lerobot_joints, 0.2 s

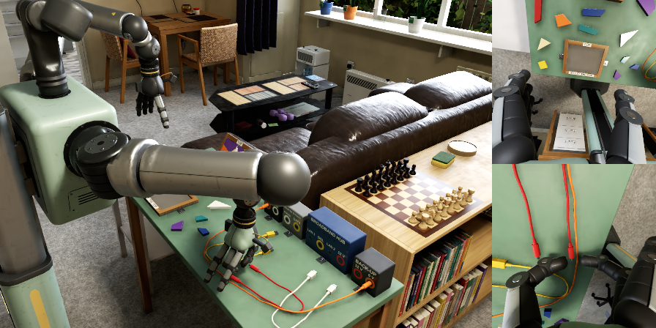R joints 104 60 -126 129 -71 -3 -36, 347 -299 54, -12 -2 -99, -97 -21 13, 17, tips 0 -18 128, 23 103 129, 0 17 131, -23 102 129. L joints 148 47 -130 128 -74 33 -108, 414 254 300, 0 0 -100, 0 -100 0, 126, tips 0 76 145, 23 -74 147, 0 -74 147, -23 -74 147. Torso joints 689. Base. Camera -177 -974 857, 55 68 -49, 78 -63 0
{"right_j1.pos": 104.4, "right_j2.pos": 59.5, "right_j3.pos": -125.9, "right_j4.pos": 129.3, "right_j5.pos": -71.2, "right_j6.pos": -3.0, "right_j7.pos": -35.9, "right_grip.pos": 14, "right_thumb_x.pos": 0.0, "right_thumb_y.pos": -18.3, "right_thumb_z.pos": 128.5, "right_index_x.pos": 23.0, "right_index_y.pos": 102.8, "right_index_z.pos": 129.1, "right_middle_x.pos": 0.0, "right_middle_y.pos": 16.9, "right_middle_z.pos": 130.6, "right_ring_x.pos": -23.0, "right_ring_y.pos": 102.2, "right_ring_z.pos": 129.0, "left_j1.pos": 148.2, "left_j2.pos": 47.4, "left_j3.pos": -129.6, "left_j4.pos": 127.9, "left_j5.pos": -73.6, "left_j6.pos": 32.9, "left_j7.pos": -108.1, "left_grip.pos": 100, "left_thumb_x.pos": 0.0, "left_thumb_y.pos": 75.7, "left_thumb_z.pos": 144.9, "left_index_x.pos": 23.0, "left_index_y.pos": -74.0, "left_index_z.pos": 146.6, "left_middle_x.pos": 0.0, "left_middle_y.pos": -74.0, "left_middle_z.pos": 146.6, "left_ring_x.pos": -23.0, "left_ring_y.pos": -74.0, "left_ring_z.pos": 146.6, "t1.pos": 689.2, "forward.pos": 0.0, "left.pos": 0.0, "turn_left.pos": 0.0}

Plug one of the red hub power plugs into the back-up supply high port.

{"right_j1.pos": 104.3, "right_j2.pos": 59.2, "right_j3.pos": -126.7, "right_j4.pos": 128.9, "right_j5.pos": -70.4, "right_j6.pos": -3.7, "right_j7.pos": -36.4, "right_grip.pos": 14, "right_thumb_x.pos": 0.0, "right_thumb_y.pos": -18.0, "right_thumb_z.pos": 128.8, "right_index_x.pos": 23.0, "right_index_y.pos": 102.7, "right_index_z.pos": 129.2, "right_middle_x.pos": 0.0, "right_middle_y.pos": 17.0, "right_middle_z.pos": 130.5, "right_ring_x.pos": -23.0, "right_ring_y.pos": 101.8, "right_ring_z.pos": 129.7, "left_j1.pos": 148.2, "left_j2.pos": 47.4, "left_j3.pos": -129.6, "left_j4.pos": 127.8, "left_j5.pos": -73.6, "left_j6.pos": 33.0, "left_j7.pos": -108.1, "left_grip.pos": 100, "left_thumb_x.pos": 0.0, "left_thumb_y.pos": 75.7, "left_thumb_z.pos": 144.9, "left_index_x.pos": 23.0, "left_index_y.pos": -74.0, "left_index_z.pos": 146.6, "left_middle_x.pos": 0.0, "left_middle_y.pos": -74.0, "left_middle_z.pos": 146.6, "left_ring_x.pos": -23.0, "left_ring_y.pos": -74.0, "left_ring_z.pos": 146.6, "t1.pos": 688.9, "forward.pos": 0.0, "left.pos": 0.1, "turn_left.pos": 0.0}
